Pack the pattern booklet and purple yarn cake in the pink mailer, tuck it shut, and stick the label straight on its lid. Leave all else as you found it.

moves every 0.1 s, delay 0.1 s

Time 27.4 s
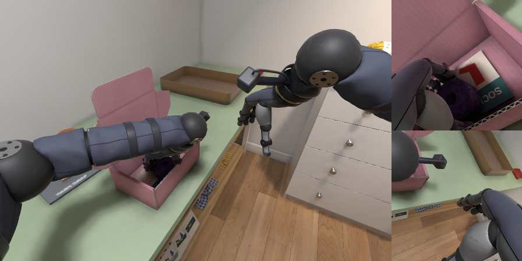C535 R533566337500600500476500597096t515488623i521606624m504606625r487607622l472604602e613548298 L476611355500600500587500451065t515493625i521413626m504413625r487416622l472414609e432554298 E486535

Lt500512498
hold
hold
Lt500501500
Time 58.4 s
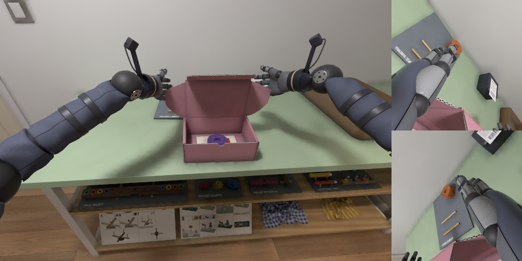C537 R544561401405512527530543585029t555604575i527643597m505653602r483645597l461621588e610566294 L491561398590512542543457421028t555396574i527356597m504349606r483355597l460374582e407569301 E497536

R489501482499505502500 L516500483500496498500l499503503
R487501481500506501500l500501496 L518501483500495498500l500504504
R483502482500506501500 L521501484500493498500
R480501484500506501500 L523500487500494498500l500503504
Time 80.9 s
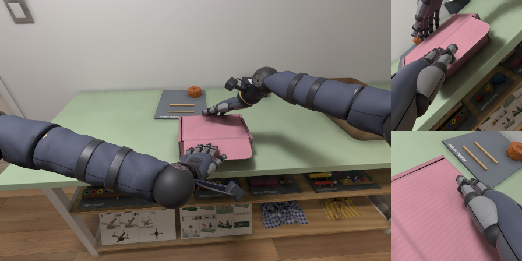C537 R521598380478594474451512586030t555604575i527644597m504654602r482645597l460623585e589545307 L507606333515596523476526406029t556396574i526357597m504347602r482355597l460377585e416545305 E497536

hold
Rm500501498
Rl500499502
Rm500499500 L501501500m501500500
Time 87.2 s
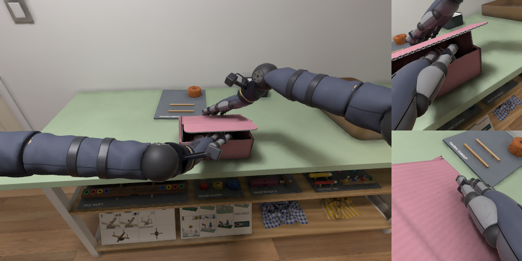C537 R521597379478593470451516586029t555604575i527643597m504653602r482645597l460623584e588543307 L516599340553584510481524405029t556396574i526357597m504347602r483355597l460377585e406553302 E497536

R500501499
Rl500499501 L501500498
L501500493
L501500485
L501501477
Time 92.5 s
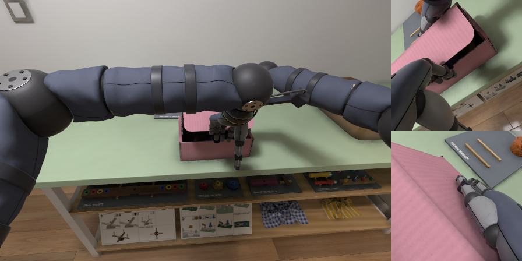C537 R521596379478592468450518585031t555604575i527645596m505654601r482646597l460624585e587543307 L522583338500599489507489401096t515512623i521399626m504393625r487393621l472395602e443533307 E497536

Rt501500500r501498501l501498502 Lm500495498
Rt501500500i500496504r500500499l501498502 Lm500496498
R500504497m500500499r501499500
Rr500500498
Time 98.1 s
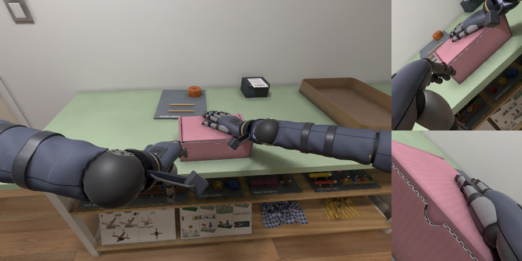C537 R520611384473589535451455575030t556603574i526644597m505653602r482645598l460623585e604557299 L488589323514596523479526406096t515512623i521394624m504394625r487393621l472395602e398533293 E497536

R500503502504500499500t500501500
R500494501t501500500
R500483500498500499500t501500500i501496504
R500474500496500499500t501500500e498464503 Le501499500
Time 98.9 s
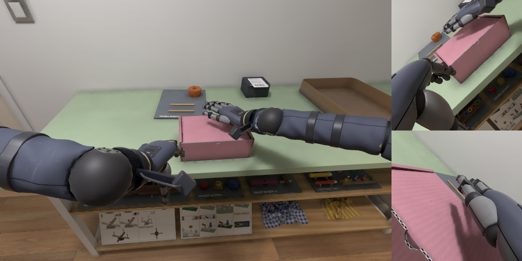C537 R520600384473589536451455575029t555604574i527642598m505653602r482645598l460623585e605551298 L486588322515596523477526406096t515512623i521394624m504394625r487393621l472395602e394533290 E497536

R500500500t501500500
hold
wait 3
R500501500
hold
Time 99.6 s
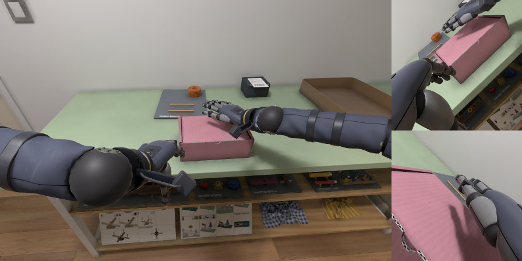C537 R520600384473589536451455575029t556604574i526643597m505653602r482645598l460623585e605550298 L486588322515596523477526406096t515512623i521394624m504394625r487393621l472395602e393533289 E497536

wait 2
Lt503498501
Lt530479502i501489495m500493499r500498499
Lt555449491i503476487m500482496r499488496l498497498
Lt555422471i505470479m500468488r498480491l495492495
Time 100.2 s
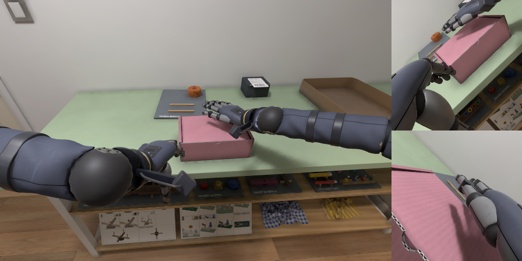C537 R520600384473589536451455575029t556604574i526643597m505653602r482645598l460623585e605550298 L486588322515596523477526406096t518511624i521393624m504394625r487393621l472395602e393533289 E497536

Lt521411454i505475479m500463480r496468480l491486488
Lt487429459i503486486m500478487l491485486
Li501493493m500488491r497486488l494490490
Lt484486493i500497497m500494494r499495494
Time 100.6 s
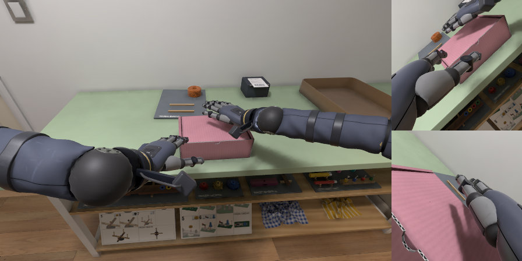C537 R520600384473589536451455575029t556604574i526643597m505653602r482645598l460623585e605550298 L486588322515596523477526406040t574412582i527359600m504353608r484361604l464385594e394533289 E497536

Lt493496499r499497496l498496496
R500497500 Lt497499500
R500492500 Lt498499499
R500485500 Ll499498497
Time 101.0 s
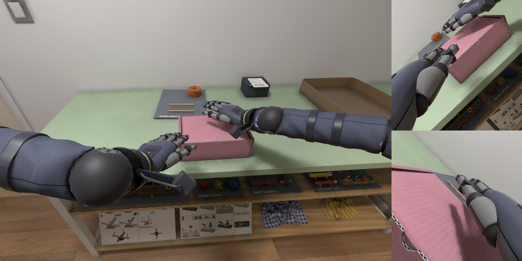C537 R520600384473590536451455575029t556604574i526643597m505653602r482645598l460623585e605550298 L486588322515596523477526406030t557397575i527357597m504347603r482356598l461380589e393533289 E497536

R500475499
R500469499e497471497
R500467500e496469496
R499471500e497477496
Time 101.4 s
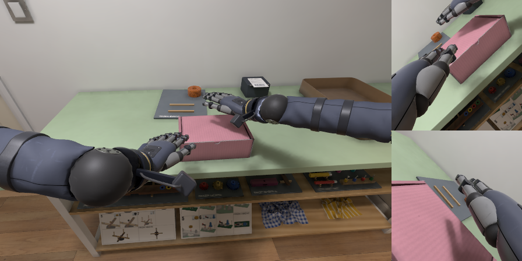C537 R520590384473589536451455575029t556604574i526643597m505653602r482645598l460623585e604542297 L486589322514596523477526406029t555396574i527357597m504347602r482355597l460377585e393533289 E497536

R500480500e498485497
R500488500e499492498
R500495500
hold
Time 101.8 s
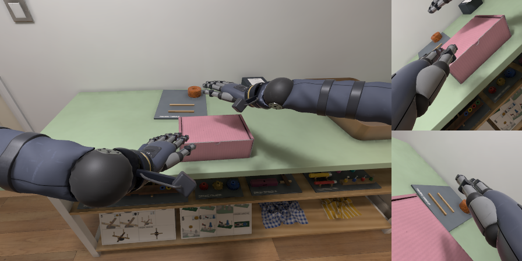C537 R520581384474589536451455575029t556604574i526643597m505653602r482645598l460623585e603535296 L486589322515596523477526406029t555396574i527357597m504347602r482355597l460377585e394533290 E497536

hold
hold
Rt509494503i500496504m500498501r500499501
Rt522470518i499486514m501491508r501480515l501494506
Rt516440537i498477520m501476517r503435521l505464519
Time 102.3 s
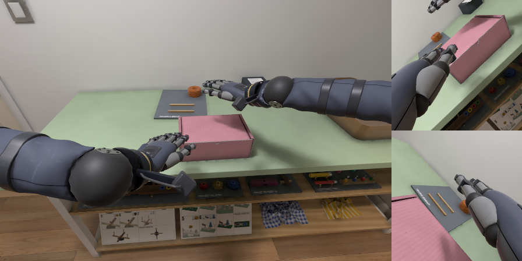C537 R520580384474589536451455575030t560601576i526641599m505652604r482644599l460623585e603535296 L486589322515596523477526406029t555396574i527357597m504347602r482355597l460377585e394533289 E497536

Rt485416545i498469521m502463519r507404490l515427505
Rt446413533m501464514r507419457l517426473
Rt448439515i499485507m501477506r506460453l508454460
Rt465468501m500490502l505487469
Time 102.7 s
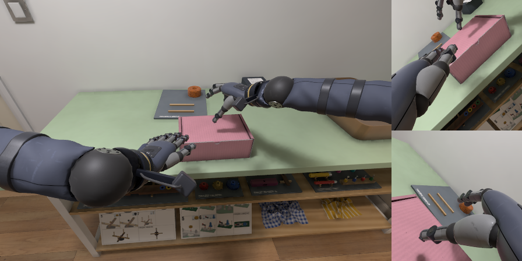C537 R520580384474590536451455575087t542509626i524610622m506612624r490542584l473542582e603535296 L486589322515596523477526406029t555396574i527357597m504347602r482355597l460377585e394533289 E497536

Rt488487497r500499493l504499490
Rt491495498r500500495l502500495
Rr500501495 B501500501
B510500503
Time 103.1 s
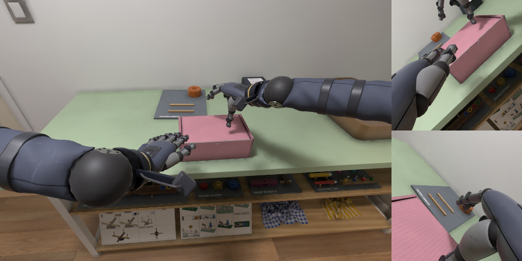C537 R520580384474589536451455575096t517488623i524606624m506606625r490540569l479539561e603535296 L486589322515596523477526406029t555396574i527357597m504347602r482355597l460377585e394533290 E497536

Rt499500500l500500499 B524500506
B538500509
B548501513
R500502503 B554501515
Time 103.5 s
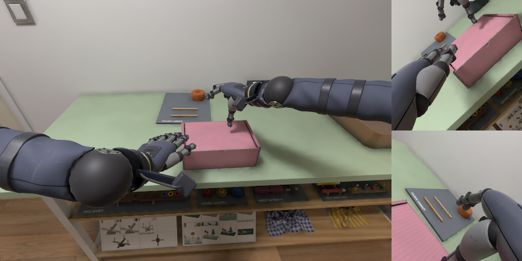C537 R520580385473589536451455575096t515488623i524606624m506606625r490540566l479539560e604535293 L486588322514596523477526406029t555396574i527357597m504347602r482355597l460377585e394533288 E497536

B554501513
B550500511
B541500510
B527500508
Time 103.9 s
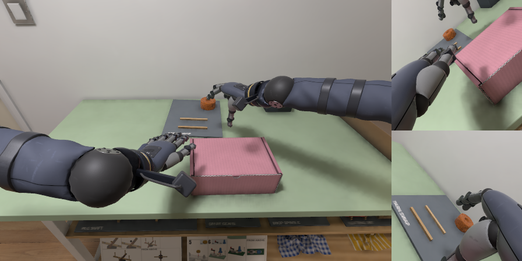C537 R520581384474590536451456575096t515488623i524606624m506606625r490540566l479539560e604534292 L486589322515596523477526406029t555396574i527357597m504347602r482355597l460377585e394533287 E497536

B512500504
hold
hold
L500499499
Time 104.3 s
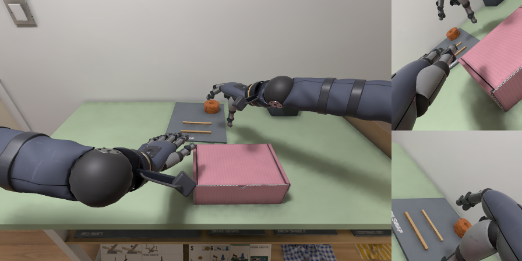C537 R520580385474589536450455575096t515488623i524606624m506606625r490540566l479539560e603534296 L486588322515596523477526406029t555396574i527357597m504347602r482355597l460377585e394533290 E497536

hold
hold
hold
hold
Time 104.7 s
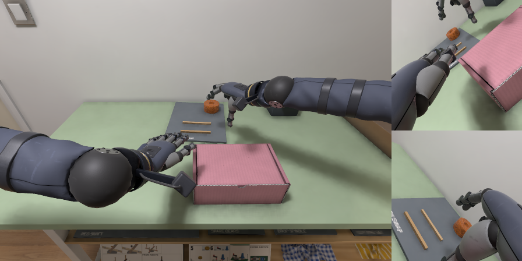C537 R520580384474590536451455575096t515488623i524606624m506606625r490540566l479539560e603534295 L486588322515596523477526406029t555396574i527357597m504347602r482355597l460377585e393533289 E497536

hold
hold
R507501503501501500500t500510502i500488502m500492500
R516502506501502500500t500515502i500483502m500488500
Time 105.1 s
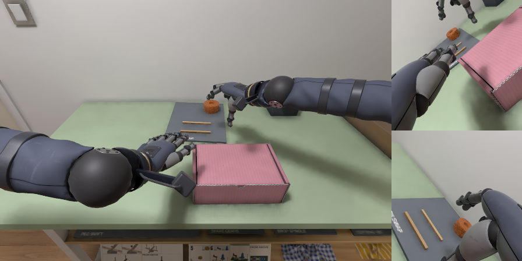C537 R521580385474589536451455575096t515488623i524606624m506606625r490540566l479539560e603534296 L486588322515596523477526406029t555396574i527357597m504347602r482355597l460377585e393533289 E497536

R527504510502504501500t500514501i500485501m500488500
R537504514504506501500i500489500m500488500
R543504517506508501500i500490500m500488500
R545504518506510502500i500489500m500488500
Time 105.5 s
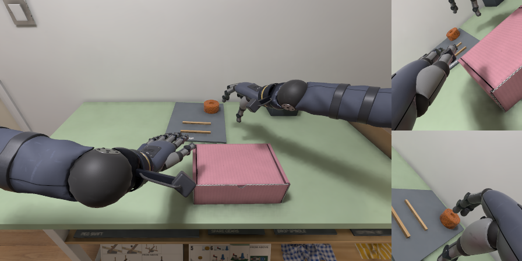C537 R534582390476587542457451576069t515504627i524587626m506590625r490540566l479539560e608538293 L486588322515596523477526406029t555396574i527357597m504347602r482355597l460377585e393533289 E497536

R546504518507511502500t500501498i500489500m500488500
R546503518507511502500t500508500i500488500m500488500
R546504518508511502500t500511500i500494500m500488500
R545506518508512502500t500511500i500494500m500495500
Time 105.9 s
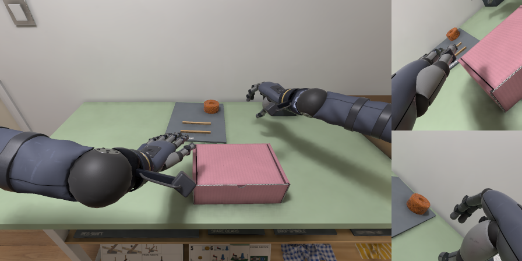C537 R555583398481582554471442576050t515508625i524572626m506575625r490540566l479539560e615549288 L486588322515596523477526406029t555396574i527357597m504347602r482355597l460377585e393533289 E497536

R545508518508512502500t500510500m500495500e506527494 Le499500500
R544509518508512502500t500511500
R544510517508512502500t500504499i500497499m500496499
R544512517507511501500t501513497i499493498m500492498r500500498l500501498
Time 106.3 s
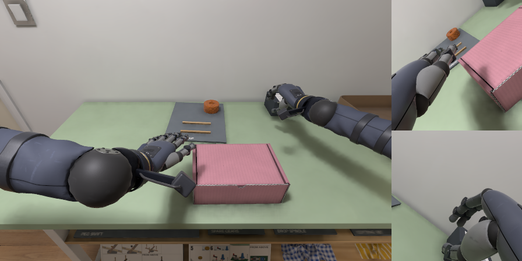C537 R575587407489574566486433573032t515521625i524568626m506569625r490540566l479539560e618561285 L486588322515596523477526406029t555396574i527357597m504347602r482355597l460377585e393533289 E497536

R542512517506510501500t500503499i500499499m500499499r499500500l501500500
R538512517506508501500t500510498i500497499m500497499r500500499l500500499
R533511514505506501500t499497501i501504501m500504501r500500501l500500501
R527509511503505501500m500503501
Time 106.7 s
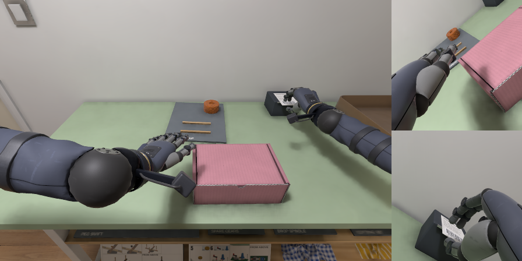C537 R593592414498568574497426568020t516530623i523565624m506565624r490540565l479539559e617573285 L486588322515596523477526406029t555396574i527357597m504347602r482355597l460377585e393533289 E497536

R519506507502504500500
R510503504t500498501
R504502502
hold
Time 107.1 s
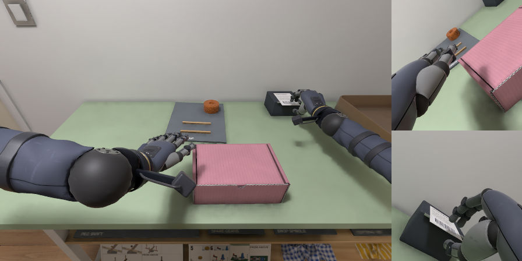C537 R601594417500566575500425566028t515525624i524568625m506568625r490540566l478539560e614578286 L486588322515596523477526406029t555396574i527357597m504347602r482355597l460377585e393533289 E497536

hold
R500499500
Rt500502500
R500501502t500501500m500499500
R500504505
R500507510
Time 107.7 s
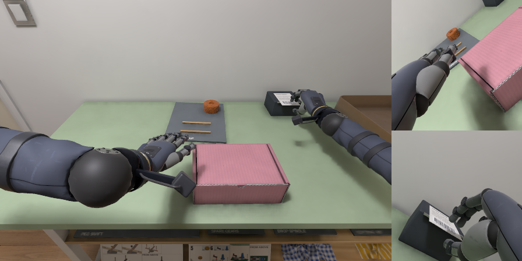C537 R601595418501566575500425566027t515526625i524568625m506568625r490540566l478539560e613578287 L486588322515596523477526406029t555396574i527357597m504347602r482355597l460377585e393533289 E497536

R501507514
R501505515
R500502513
R500500511
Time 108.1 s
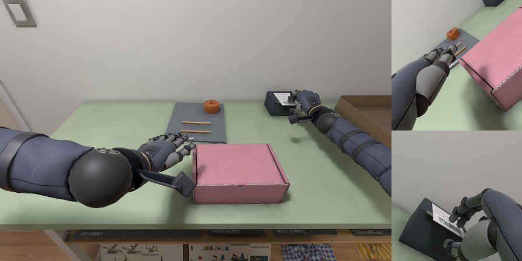C537 R601598424500566575500425566026t515526624i524568625m506567625r490540566l478539560e608579292 L486588322514596523477526406029t555396574i527357597m504347602r482355597l460377585e393533289 E497536

R500500508
R500499505
hold
R500500501
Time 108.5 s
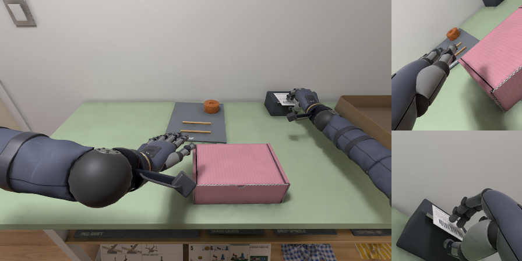C537 R601597427500566575500425566026t515526624i524568625m506567625r490540566l478539560e603578296 L486588322514596523477526406029t555396574i527357597m504347602r482355597l460377585e393533289 E497536

Rt500504500i500496500m500496500
Rt500505500i500495500
Rt500505500m500495500
Rt500505500i500495500m500495500
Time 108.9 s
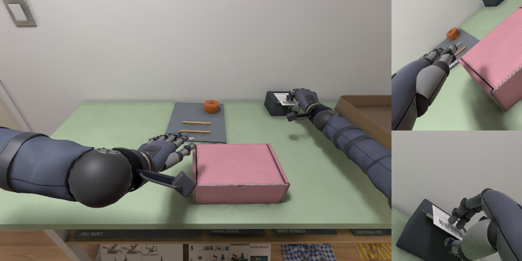C537 R601598427500566575500425566020t515529625i524565625m506564625r490540566l478539560e603578296 L486588322515596523477526406029t555396574i527357597m504347602r482355597l460377585e393533289 E497536

Rt500505500i500495500
Rt500505500i500495500m500495500
Rt500505500i500495500m500495500
Rt500505500i500495500m500500501
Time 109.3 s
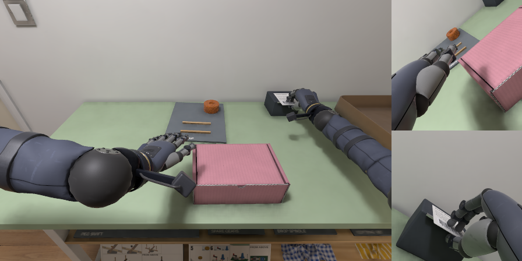C537 R601598427500566575500425566009t515535625i524559625m506559625r490540566l478539560e603578296 L486588322515596523477526406029t555396574i527357597m504347602r482355597l460377585e393533289 E497536

Rt500506500m500501500
Rt500503499i499498499m500497499
Rt500508497i498495498m500494498r500500499l501500499
Rt501512495i498492497m500492497r500500497l501500497
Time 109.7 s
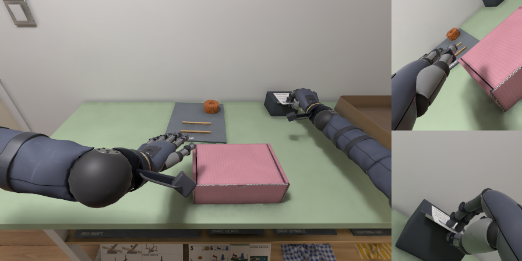C537 R601597427500566575500425566005t515538625i524557626m506558626r490540566l478539560e603578296 L486588322515596523477526406029t555396574i527357597m504347602r482355597l460377585e393533290 E497536

R500502500500500500500t501513495i498491497m499492497
Rt501509496m499492496r500500497
Rt501507497i498491496m499492496r500500497l501500498
R500503500l501500498
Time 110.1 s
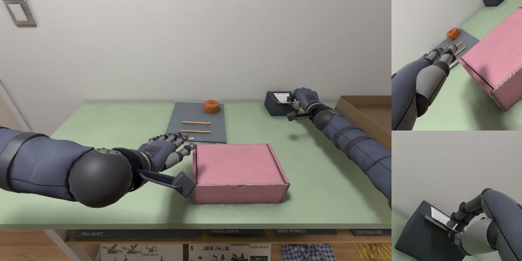C537 R601597427500565576500424565000t515542623i524556626m506557625r490540563l479539557e603579296 L486588322515596523477526406029t555396574i527357597m504347602r482355597l460377585e393533290 E497536

Rr500500497l500500498
Rr500500497l500500498
R500501498l500500498
R500499495
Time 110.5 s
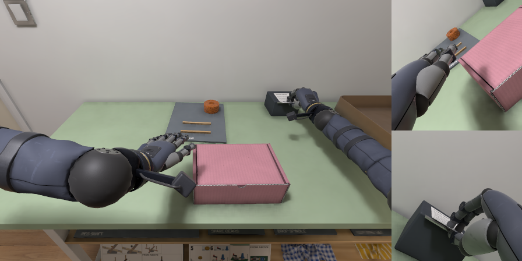C537 R601597427500565576500424565000t515542623i523556625m506557625r490540559l479539554e603579296 L486588322515596523477526406029t555396574i527357597m504347602r482355597l460377585e393533289 E497536

R500495491r500501498l500501498
R500490487
R501484485
R500481488i499495498m500496498r499501499l500501499
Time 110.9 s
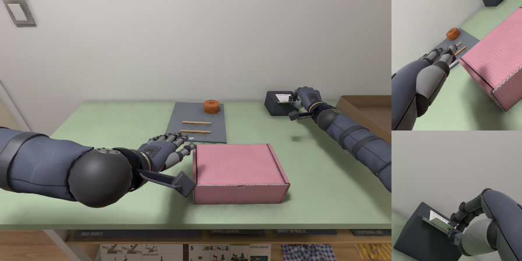C537 R601594424501566576500424566000t515542623i523553624m506553624r491541557l479540552e607577293 L486588322515596523477526406029t555396574i527357597m504347602r482355597l460377585e393533289 E497536

R499476491
R500472492e514472493
R500469492i499496499m500497499r500502499
R500469492
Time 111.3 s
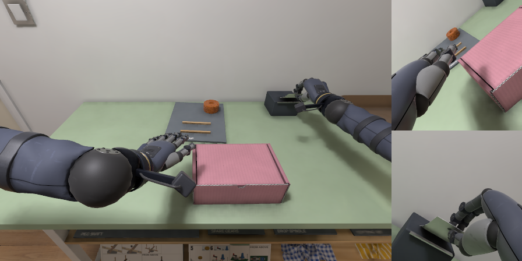C537 R601583419501566576500424566000t515542623i523553624m506553624r490542556l478541551e614569289 L486588322515596523477526406029t555396574i527357597m504347602r482355597l460377585e393533289 E497536

R500476494
R500484497
R500492499
hold
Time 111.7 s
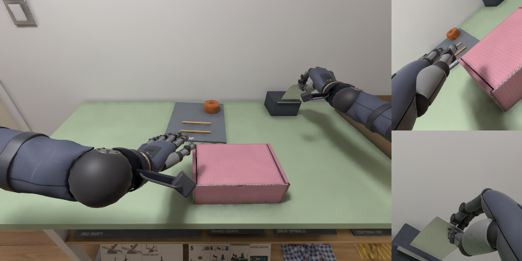C537 R601573417500566575500425566000t515542623i523553624m506553624r490543556l478541551e617560287 L486588322515596523477526406029t555396574i527357597m504347602r482355597l460377585e393533289 E497536

hold
B499500500
B491500496
B476500491
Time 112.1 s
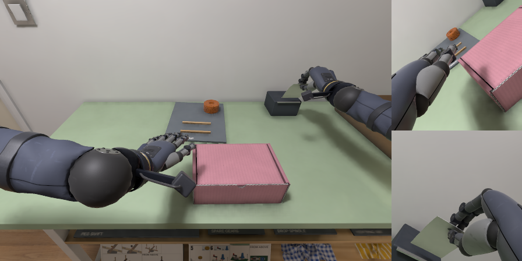C537 R601573417500566575500425566000t515542623i523553624m506553624r490543556l478541551e617559287 L486589322515596523477526406029t555396574i527357597m504347602r482355597l460377585e393533289 E497536

B461501485
B452501481
B452501482
B459501486
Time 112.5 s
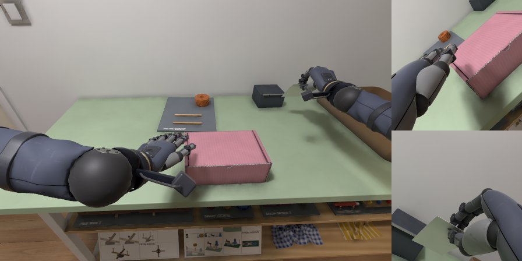C537 R601573417500566576500424566000t515542623i523553624m506553624r490543556l478541551e616559291 L486588322514596523477526406029t555396574i527357597m504347602r482355597l460377585e392533292 E497536

R498504504 B473500490
Rt500508497i500495498m499496498 B489500497
hold
hold
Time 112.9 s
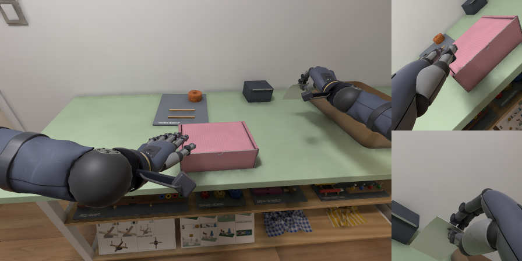C537 R601573417500565576500424565000t515542623i523553624m506553624r490543556l478541551e617560287 L486588322514596523477526406029t555396574i527357597m504347602r482355597l460377585e393533290 E497536

hold
hold
R493499494 L499500504500503500500
R484500490501500500500 L497502512500506501500
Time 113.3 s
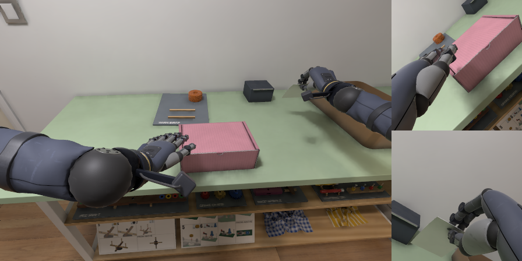C537 R601573417500566575500425566000t515542623i524553624m506553624r490543556l478541551e617560287 L486588322515596523476526406029t555396574i527357597m504347602r482355597l460377585e393533290 E497536

R473500483502499500500 L494504518499510502500
R464498476503499500500 L493504521499513502500
R459498472505499500500 L493503522500516502500
R456498471505499500500e504511493 L493503522500517502500
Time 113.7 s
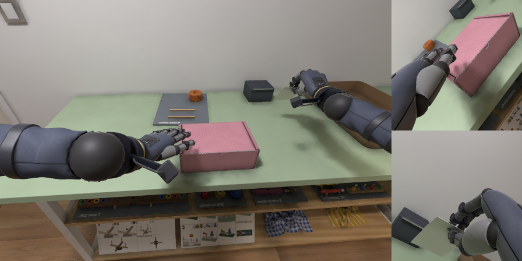C537 R588573408500563578500422563000t515542623i524553624m506553624r490543556l478541551e620564283 L484590331515597519460524411029t555396574i527357597m504347602r482355597l460377585e388536286 E497536

R456499471505499500500e503509494 L493503521500517502500
R455499470506498501500e501509497 L494503519499517502500
R455501470506498501500e498510500 L494503519499517502500e501492498
R455501470506498500500e496510503 L494502519500517503500
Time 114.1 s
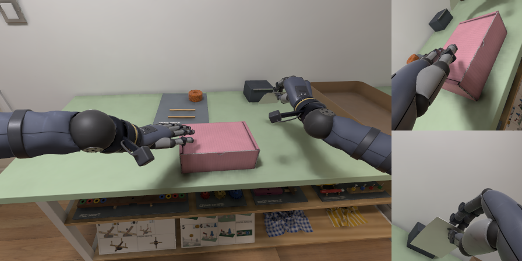C537 R571572397498556583499417556000t515542623i524553624m506553624r490543556l478541551e622568280 L482592338516598514440521423029t555396574i527357597m504347602r482355597l460377585e385536283 E497536

R455500471506498500500 L494502519500517503500
R455501471506498500500 L494502520500517502500
R455501471506498500500 L494503521500517502500
R455501470506499500500e485514513 L494504521500517503500
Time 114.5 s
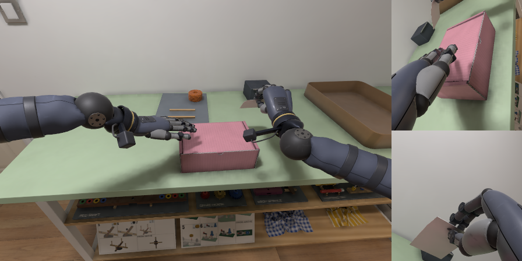C537 R548571382496547588498412547000t515542623i524553624m506553624r490543556l478541551e619574282 L479592348515598509419518443029t555396574i527357597m504347602r482355597l460377585e387536285 E497536

R456502470506499500500t499508497e481513516 L494504522500517503500
R456504471505499500500e479514517 L494504523500515502500
R458506472504499500500 L495503519500512501500
R462507474503499500500 L496502513500508501500
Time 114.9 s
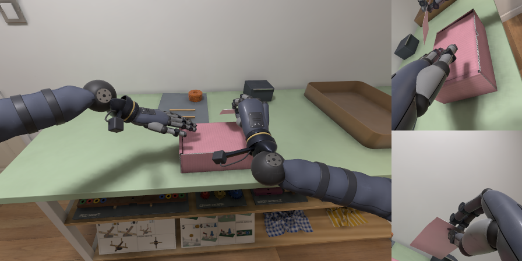C537 R528572369494540592497408540000t515542623i524553624m506553624r490543556l478541551e611580289 L476594358514599505408515464029t555396574i527357597m504347602r482355597l460377585e391546291 E497536

R472507480502499500500 L498501506
R482505488
R491503494
hold
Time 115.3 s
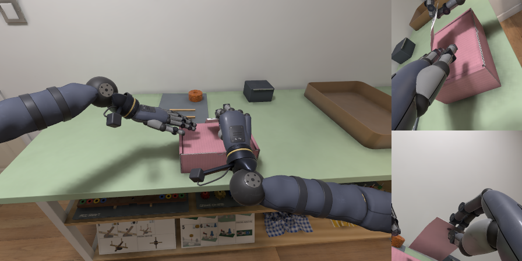C537 R518575362493537592497407537000t515542623i524553624m506553624r490543556l478541551e602587293 L475595360513599505406514469029t555396574i527357597m504347602r482355597l460377585e394548294 E497536

hold
hold
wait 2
R501500500 L500500499
hold
